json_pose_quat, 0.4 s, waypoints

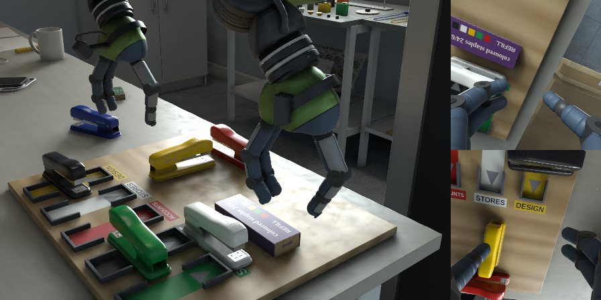R 453 -362 870, 0 0 -100, 8 -100 0, 87, tips 0 -53 145, 12 51 147, -12 51 147. L 509 15 867, 0 -2 -100, -10 99 -2, 43, tips 0 30 145, 12 -30 146, -12 -30 146. Camera 955 320 1160, -67 -62 -40, -67 74 -1
{"right": {"position": [0.453, -0.362, 0.870], "rotation": [0.001, 0.999, 0.042, -0.001], "gripper": 0.087, "thumb": [0.000, -0.053, 0.145], "index": [0.012, 0.051, 0.147], "middle": [-0.012, 0.051, 0.147]}, "left": {"position": [0.509, 0.015, 0.867], "rotation": [0.001, 0.049, -0.999, 0.012], "gripper": 0.043, "thumb": [0.000, 0.030, 0.145], "index": [0.012, -0.030, 0.146], "middle": [-0.012, -0.030, 0.146]}}

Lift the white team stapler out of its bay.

{"right": {"position": [0.444, -0.361, 0.872], "rotation": [0.000, 0.976, -0.216, -0.003], "gripper": 0.090, "thumb": [0.000, -0.054, 0.145], "index": [0.012, 0.053, 0.147], "middle": [-0.012, 0.053, 0.147]}, "left": {"position": [0.520, -0.011, 0.868], "rotation": [0.005, -0.285, -0.959, 0.013], "gripper": 0.040, "thumb": [0.000, 0.030, 0.146], "index": [0.012, -0.028, 0.147], "middle": [-0.012, -0.028, 0.147]}}
